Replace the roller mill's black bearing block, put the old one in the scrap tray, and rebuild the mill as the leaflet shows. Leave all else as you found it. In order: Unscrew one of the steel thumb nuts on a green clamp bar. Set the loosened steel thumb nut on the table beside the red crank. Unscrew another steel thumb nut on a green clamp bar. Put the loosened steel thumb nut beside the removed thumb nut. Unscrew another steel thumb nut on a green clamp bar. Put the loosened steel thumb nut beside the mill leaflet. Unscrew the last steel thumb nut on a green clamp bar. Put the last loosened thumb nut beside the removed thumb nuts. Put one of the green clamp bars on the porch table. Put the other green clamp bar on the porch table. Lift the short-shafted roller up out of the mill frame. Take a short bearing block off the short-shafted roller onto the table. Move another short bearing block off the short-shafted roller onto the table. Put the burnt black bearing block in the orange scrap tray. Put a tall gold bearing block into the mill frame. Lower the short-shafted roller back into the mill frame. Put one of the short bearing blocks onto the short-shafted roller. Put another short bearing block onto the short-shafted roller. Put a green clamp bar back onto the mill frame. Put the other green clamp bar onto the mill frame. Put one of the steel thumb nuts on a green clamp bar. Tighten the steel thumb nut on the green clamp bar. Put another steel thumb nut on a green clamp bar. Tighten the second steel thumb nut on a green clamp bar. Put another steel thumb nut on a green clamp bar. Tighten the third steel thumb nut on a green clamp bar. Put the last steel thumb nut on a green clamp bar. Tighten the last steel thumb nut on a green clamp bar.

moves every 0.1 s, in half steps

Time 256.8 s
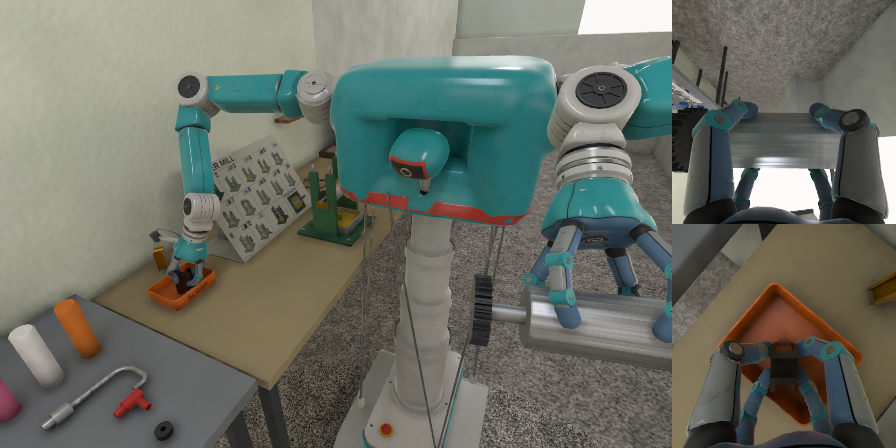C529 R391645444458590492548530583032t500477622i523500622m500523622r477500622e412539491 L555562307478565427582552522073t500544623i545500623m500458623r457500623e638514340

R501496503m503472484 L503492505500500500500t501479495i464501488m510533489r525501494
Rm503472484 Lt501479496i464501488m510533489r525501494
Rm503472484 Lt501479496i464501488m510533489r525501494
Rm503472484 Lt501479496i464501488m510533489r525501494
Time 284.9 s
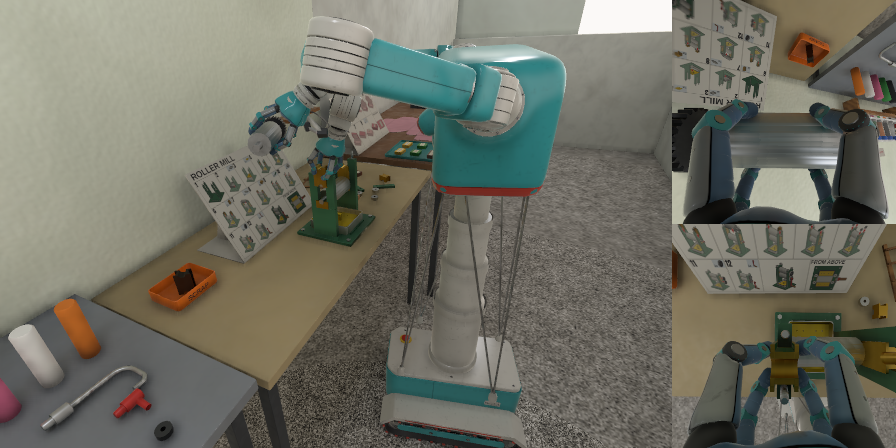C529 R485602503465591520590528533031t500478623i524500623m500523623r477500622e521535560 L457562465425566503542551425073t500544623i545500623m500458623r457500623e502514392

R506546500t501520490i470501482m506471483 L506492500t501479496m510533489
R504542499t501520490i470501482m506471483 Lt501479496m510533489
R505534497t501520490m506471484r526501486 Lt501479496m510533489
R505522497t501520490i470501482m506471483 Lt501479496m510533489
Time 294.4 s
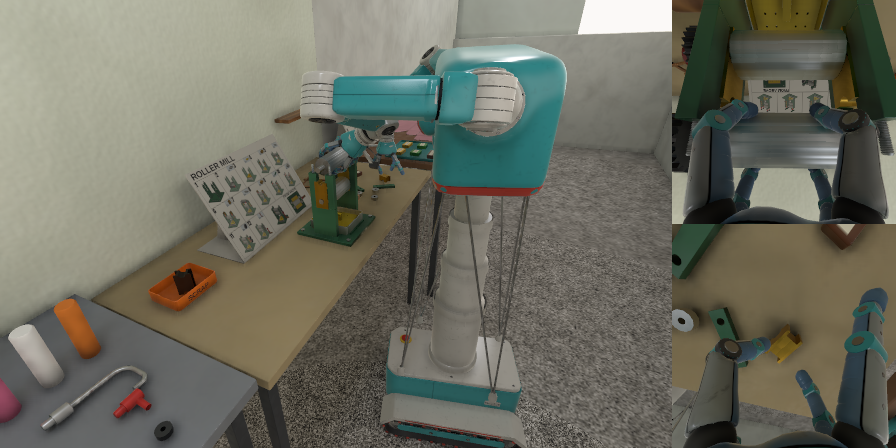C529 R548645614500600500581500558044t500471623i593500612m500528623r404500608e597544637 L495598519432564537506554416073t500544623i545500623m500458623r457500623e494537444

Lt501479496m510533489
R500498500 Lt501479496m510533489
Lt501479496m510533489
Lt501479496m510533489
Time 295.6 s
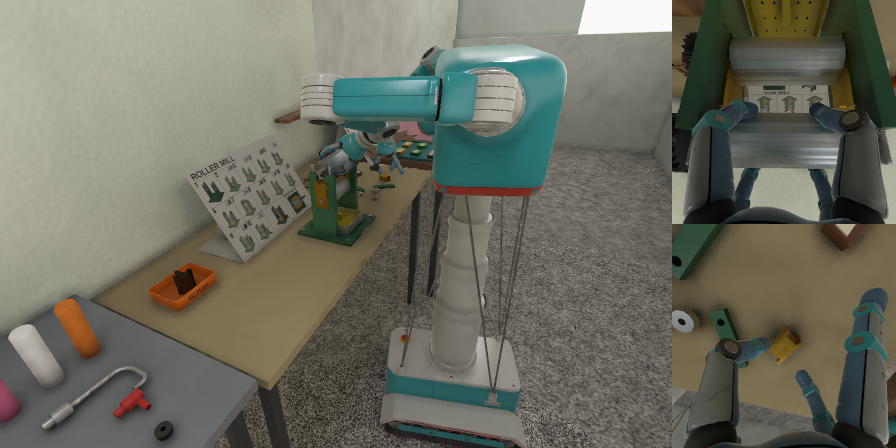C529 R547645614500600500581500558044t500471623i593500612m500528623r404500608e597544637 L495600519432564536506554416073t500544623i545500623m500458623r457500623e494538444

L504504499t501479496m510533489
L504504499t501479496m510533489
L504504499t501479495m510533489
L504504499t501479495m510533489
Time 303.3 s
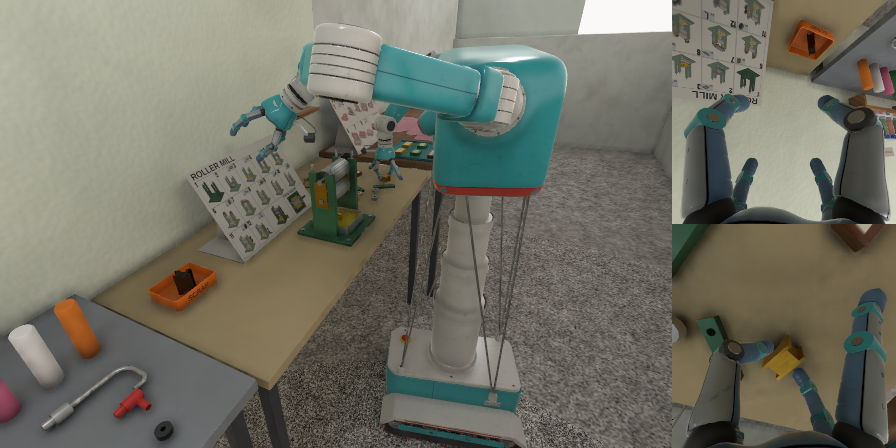C529 R546651614500600500580500560035t500475623i592500612m500523623r405500610e594549637 L450562461424564508537554424096t500555623i555500623m500445623r445500623e504516387

Rt500499501r497500497
Rr498500498
R500498500t500503500m500497500r497500497
Rt500509500m500490501 L501498498
Rt500504499m500496499r497500498
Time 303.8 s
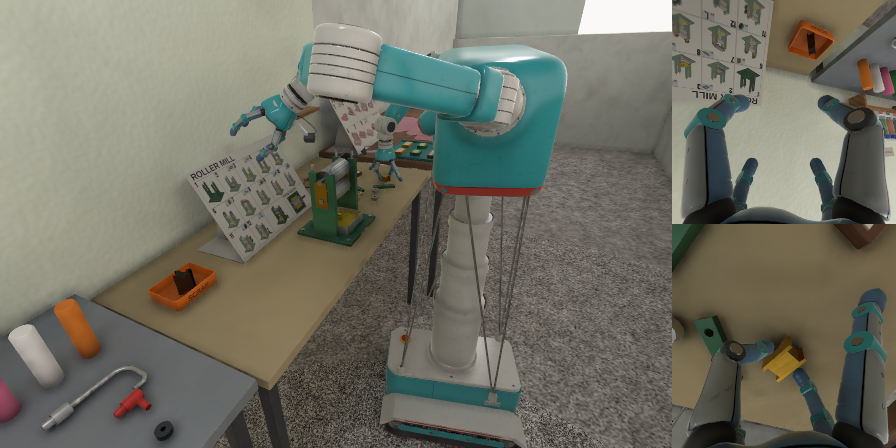C529 R547652614500600500580500560031t500478623i592500612m500522623r407500611e594550637 L450562461424564508537554424096t500555623i555500623m500445623r445500623e504516387

Rt500502500m500498500r497500497
Rt500501499m500498499
Rt500505499i503500497m500492498r499500499
Rt500503500i504500496m500498500r499500499
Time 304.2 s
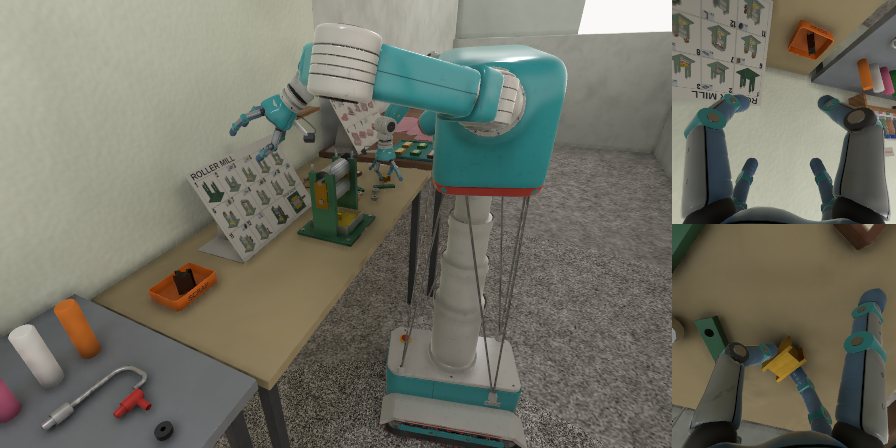C529 R546652614500600500580500560023t500481623i592500612m500518623r405500609e594550637 L450562461424564508537554424096t500555623i555500623m500445623r445500623e504516387

Rt500500501m500501500
Rt500502499i504500497m500496498
Rt500506496i501500499m500490495r504500503
Rt500509495i497500502m500486493r505500504
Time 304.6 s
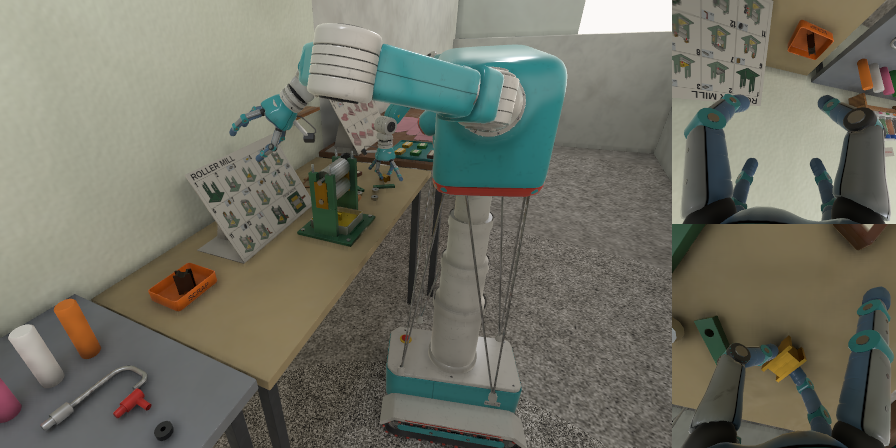C529 R546651614500600500580500560022t500482623i594500611m500517622r405500609e594550637 L450562461424564508537554424096t500555623i555500623m500445623r445500623e504516387

Ri494500504m500488494r505500504
Ri495500504m500488495r505500504
Ri494500504r505500504
Ri494500504r506500504
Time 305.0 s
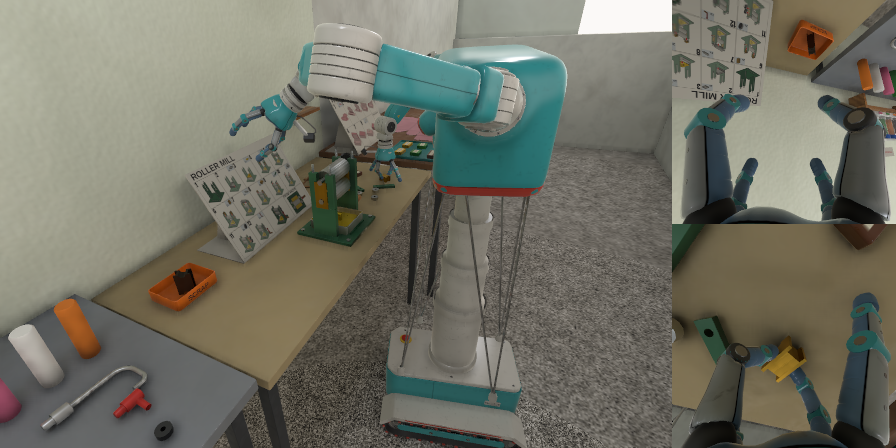C529 R546652614500600500580500560020t500483622i587500616m500516622r412500615e594550637 L450562461424564508537554424096t500555623i555500623m500445623r445500623e504516387

Ri494500504r506500504
R502488501i494500503r506500504
R502480501i495500503r506500503
R501478498i496500502r506500503
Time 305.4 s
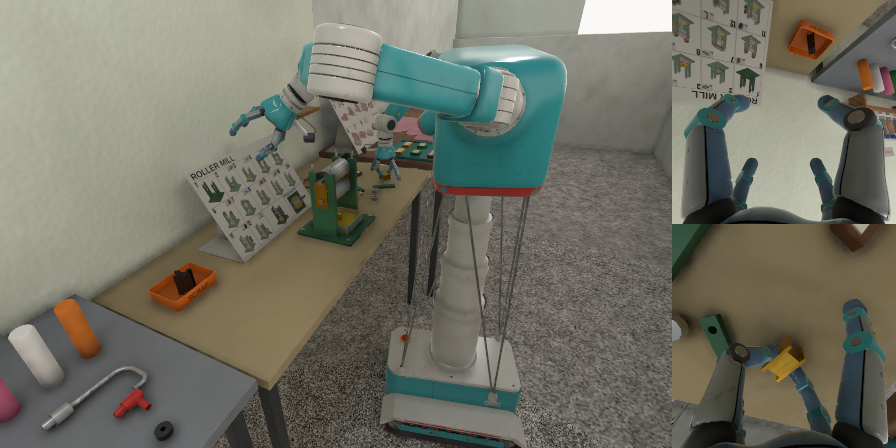C529 R547649614500600500580500560020t500483622i580500620m500516622r419500619e595548637 L450562461424564508537554424096t500555623i555500623m500445623r445500623e504516387

R501482498i496500502r505500503
R502488501r505500502
hold
hold
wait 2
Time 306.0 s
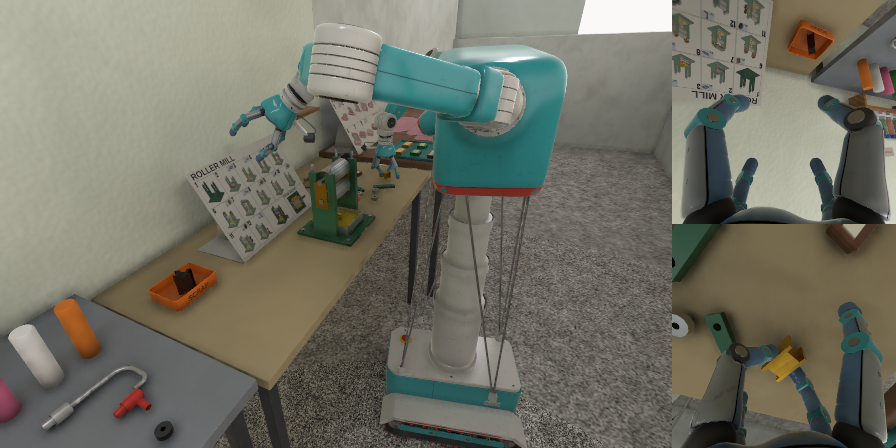C529 R547647614500600500580500560020t500483622i577500621m500516622r425500622e596547637 L450562461424564508537554424096t500555623i555500623m500445623r445500623e504516387

hold
R501500498
hold
R500498500
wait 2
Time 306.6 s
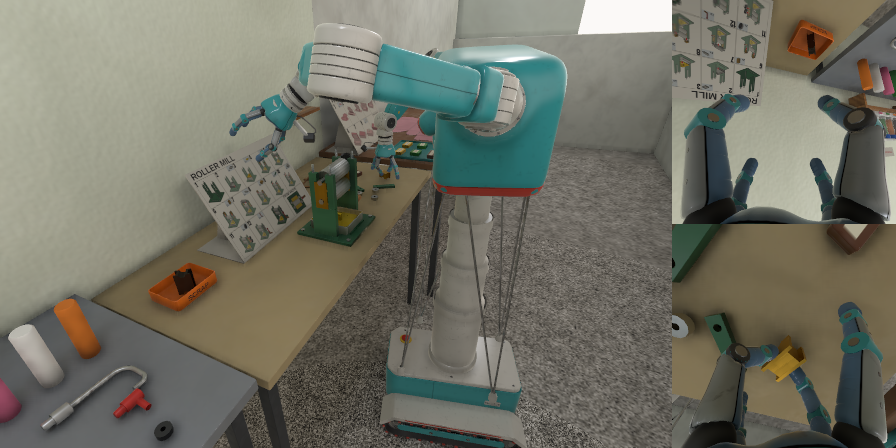C529 R546648614500600500580500560020t500483622i577500621m500516622r425500622e595547637 L450562461424564508537554424096t500555623i555500623m500445623r445500623e504516387

R501480498500498500500
R498458493500496500500
R492432480500494500500
R484416463500492500500
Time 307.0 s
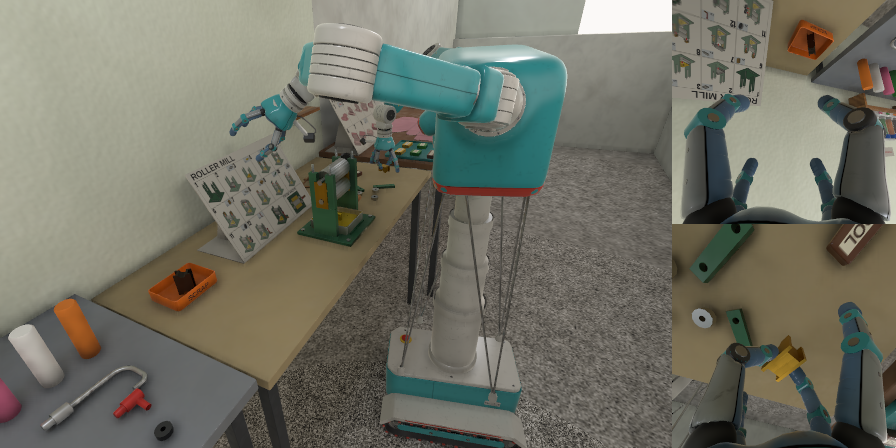C529 R545637611500600500578500562020t500483622i577500621m500516622r425500622e596543637 L450562461423564508537554424096t500555623i555500623m500445623r445500623e504516387

R473412447500490500500
R467418435500490500500
R463424427500490500500
R463426427500490500500e446496493 Le500500500
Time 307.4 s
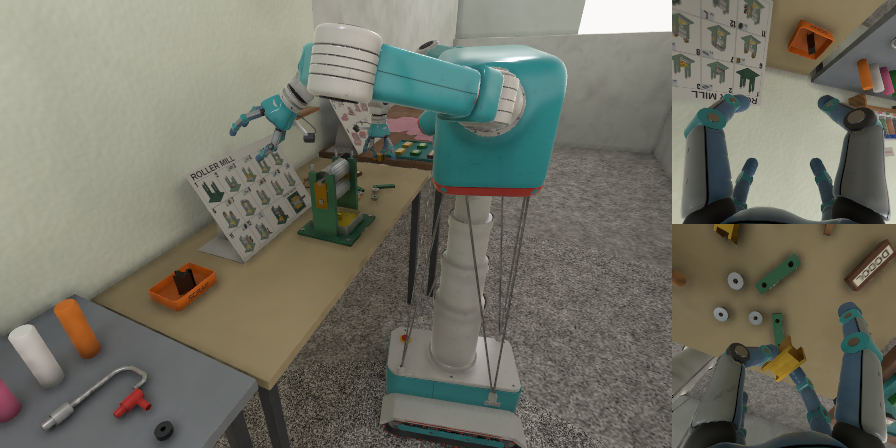C529 R537620597500600500574500568020t500483622i577500621m500516622r425500622e591539637 L450562461423564508537554424096t500555623i555500623m500445623r445500623e504516387

R461426424500490500500e439496489
R461428424500492500500e432496484
R461428424500492500500
R461428426502492501500
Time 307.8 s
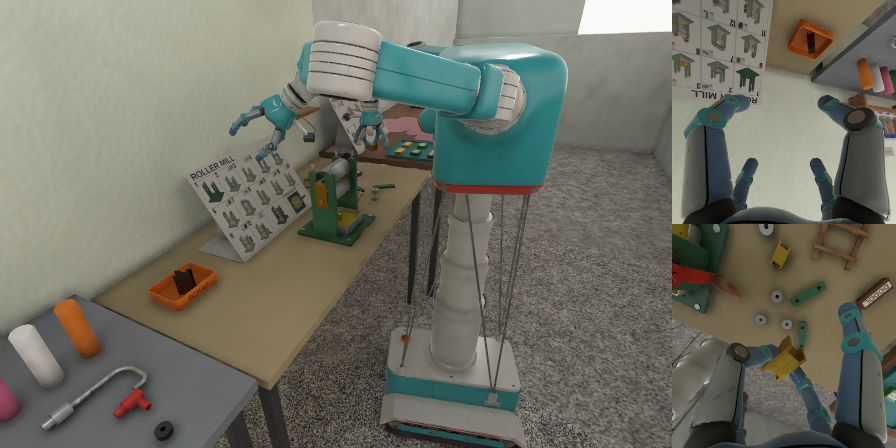C529 R527605580500600500569500573020t500483622i577500621m500516622r425500622e577538634 L450562461423564508537554424096t500555623i555500623m500445623r445500623e504515387

R461430426502490501500
R459432424500490500500
R457438417500490500500
R454448414500492500500
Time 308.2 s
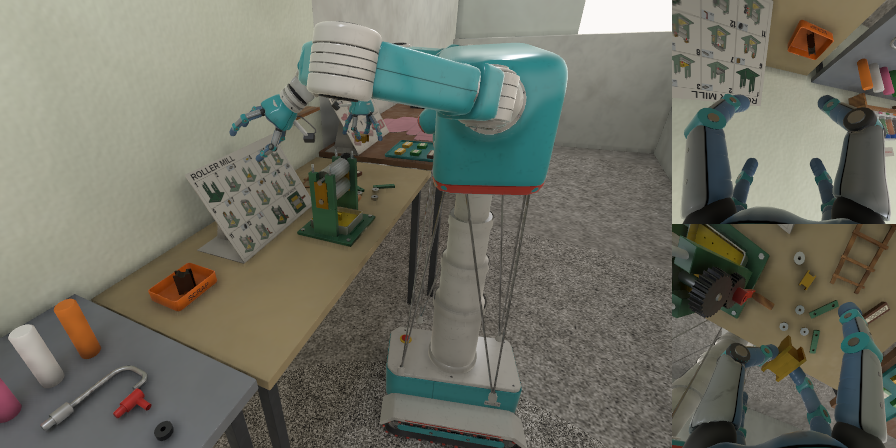C529 R518592563500600500563500577020t500483622i577500621m500516622r425500622e559537625 L450562461423564508537554424096t500555623i555500623m500445623r445500623e504515387

R452460409500492500500e413490432
R450472406500490500500e415492424
R449482404499490502500e421498418
R448488401499492502500e429500414
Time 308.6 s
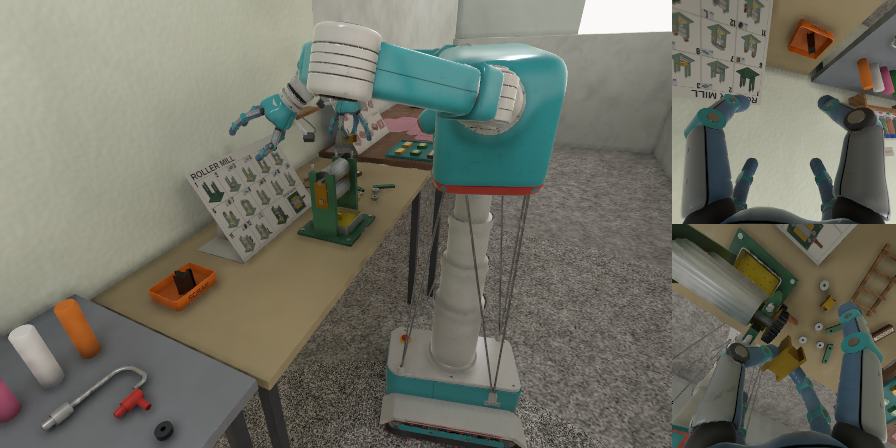C529 R506587543500600500558500581020t500483622i577500621m500516622r425500622e540535609 L450562461423564508537554424096t500555623i555500623m500445623r445500623e504515387

R452496402500492500500e437502410
R450494402500490500500e446496407
R450494402499490502500
R450494402499492502500
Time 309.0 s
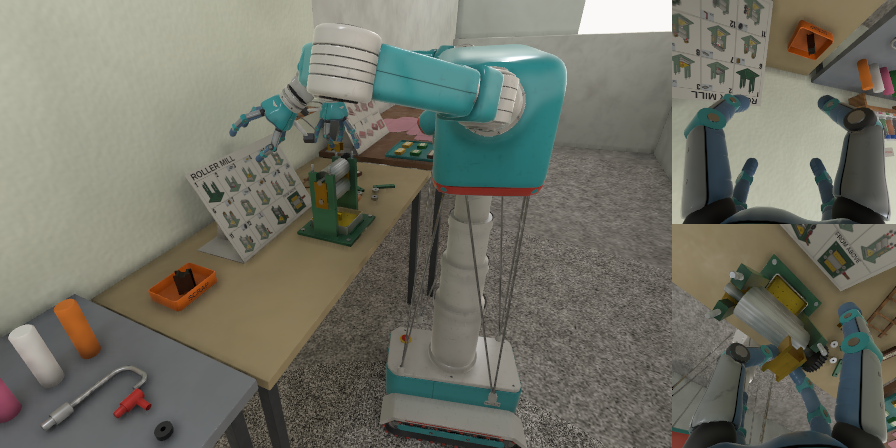C529 R494586522501600500553500585020t500483622i577500621m500516622r425500622e528535589 L450562461424564508537554424096t500555623i555500623m500445623r445500623e504516387

R450494402499492502500
R450500406499492502500
R464522429499494502500
R480544458497496501500
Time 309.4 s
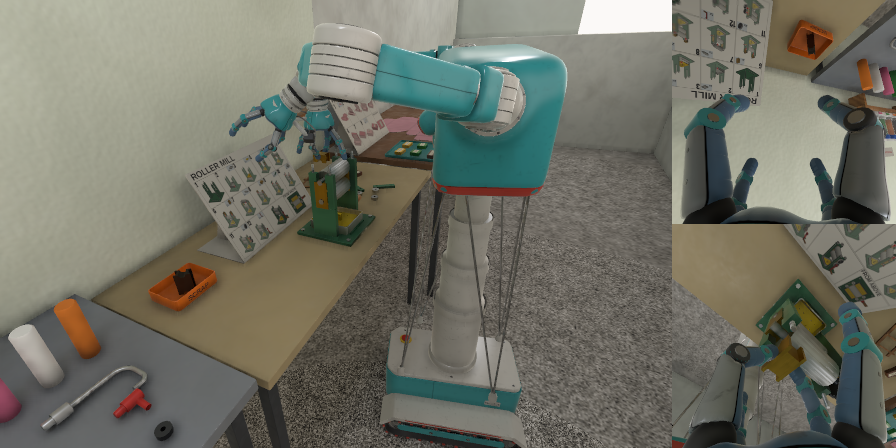C529 R485589505500600500548500588020t500483622i577500621m500516622r425500622e522535568 L450562461424564508537554424096t500555623i555500623m500445623r445500623e504516387

R491546482
R497532497
R502516501
hold
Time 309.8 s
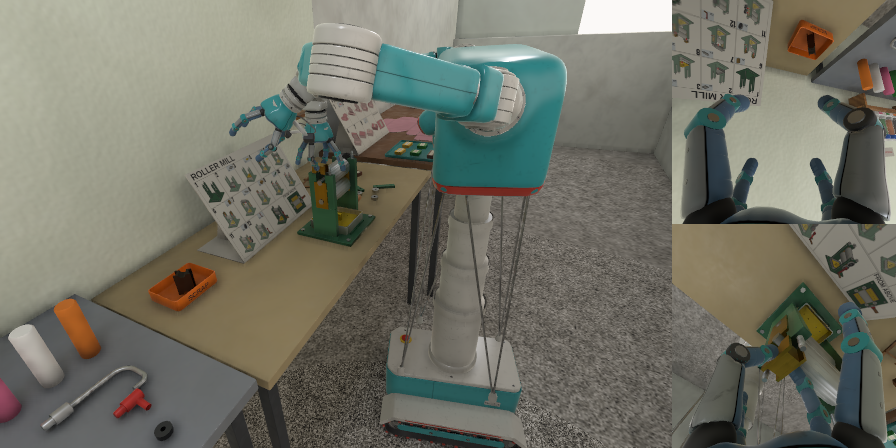C529 R484596504500600499548501588020t500483622i577500621m500516622r425500622e522540565 L450562461424564508537554424096t500555623i555500623m500445623r445500623e504516387

hold
hold
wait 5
R504498499503500497500
R504498499506500496500
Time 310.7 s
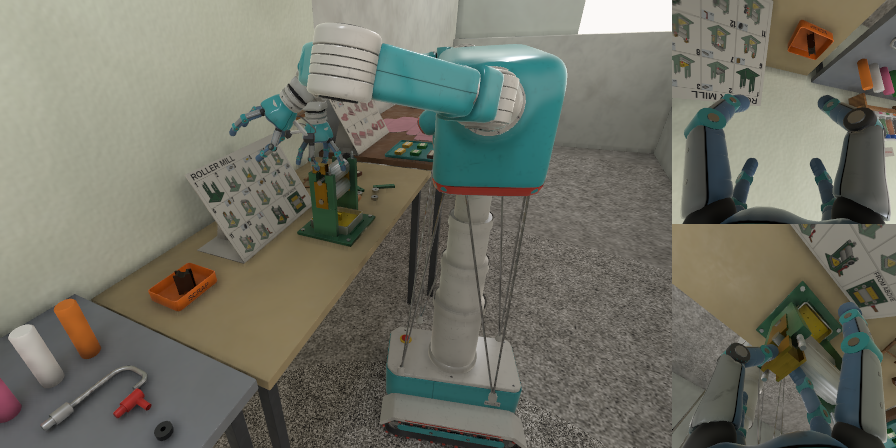C529 R484596504501600500548499588020t500483622i577500621m500516622r425500622e522540565 L450562461424564508537554424096t500555623i555500623m500445623r445500623e504516387

R505498497
hold
hold
hold
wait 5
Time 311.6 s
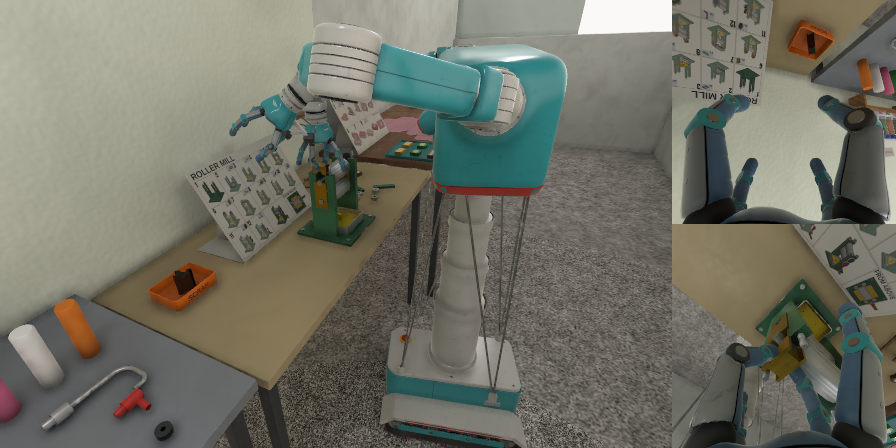C529 R484596504502600501548498588020t500483622i577500621m500516622r425500622e522540564 L450562461424564508537554424096t500555623i555500623m500445623r445500623e504516387

R502498501
R502498501498500499500
hold
R502500501
R502502501
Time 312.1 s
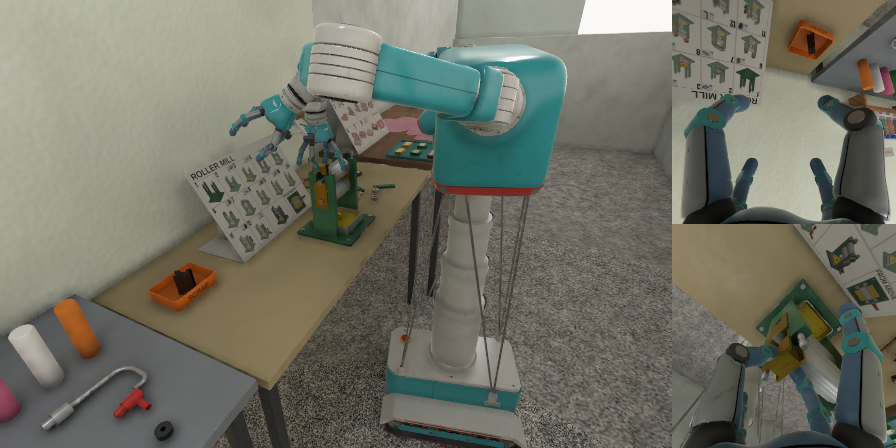C529 R484596504502600501548498588020t500483622i577500621m500516622r425500622e522540564 L450562461424564508537554424096t500555623i555500623m500445623r445500623e504516387

hold
R503502499
R503504499
R503504499
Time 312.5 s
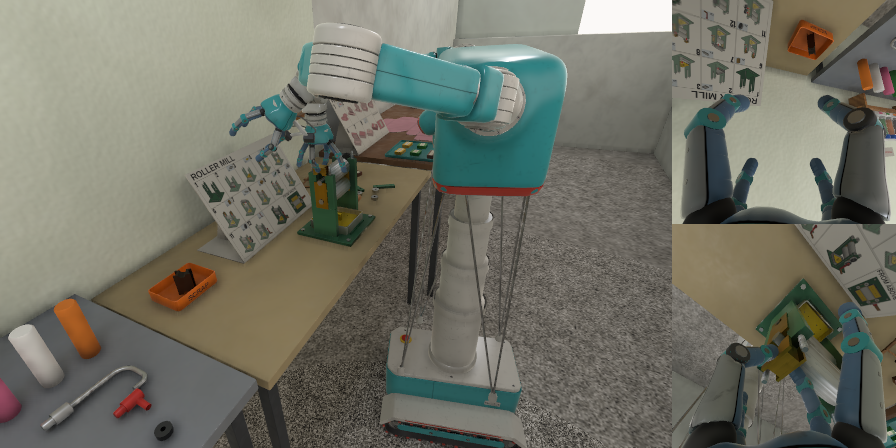C529 R484597504502600501548498588020t500483622i577500621m500516622r425500622e522540564 L450562461424564508537554424096t500555623i555500623m500445623r445500623e504516387

R500504500
R500506500
R502508501
R503506499
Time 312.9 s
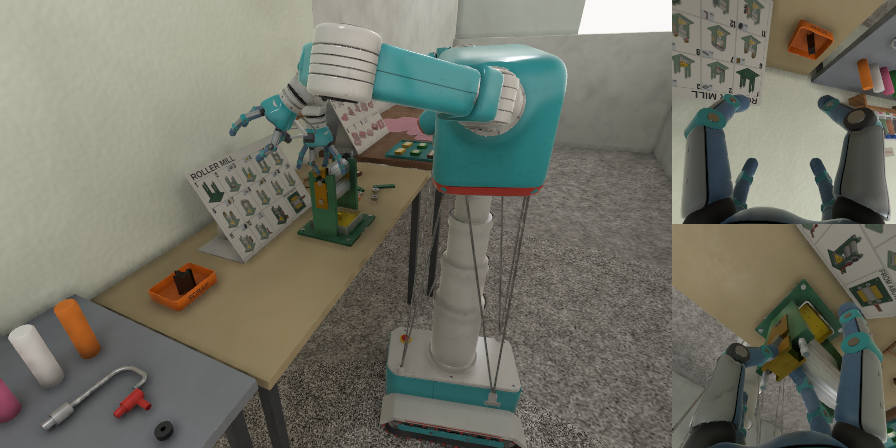C529 R484599504502600501548498588020t500483622i577500621m500516622r425500622e522541564 L450562461424564508537554424096t500555623i555500623m500445623r445500623e504516387

R503504499
R502498501
hold
hold
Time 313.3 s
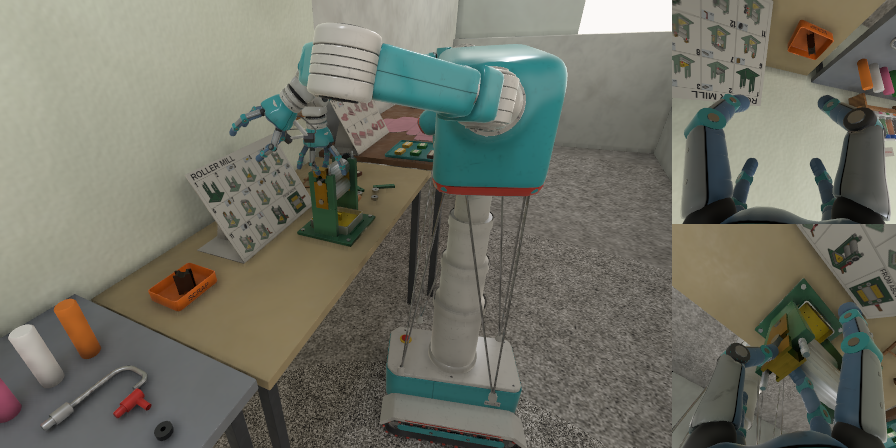C529 R484599504502600501548498588020t500482622i577500621m500516622r425500622e522541564 L450562461424564508537554424096t500555623i555500623m500445623r445500623e504516387

hold
hold
hold
Rt500504498i499500500m500492496
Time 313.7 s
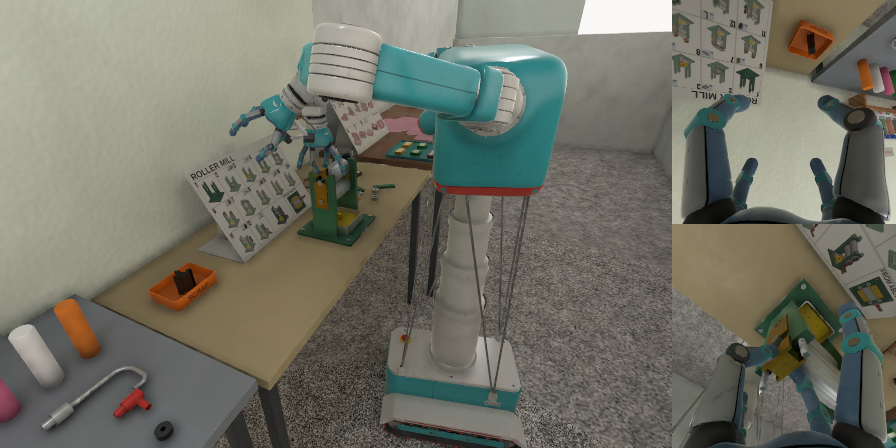C529 R484599504502600501548498588020t500482622i577500621m500516622r425500622e522541564 L450562461424564508537554424096t500555623i555500623m500445623r445500623e504516387

Rt500501500i499500500m500499500
Rt500499500i501500500m500501500
Rt500498500i501500500m500503500
Rt500497499m500504500
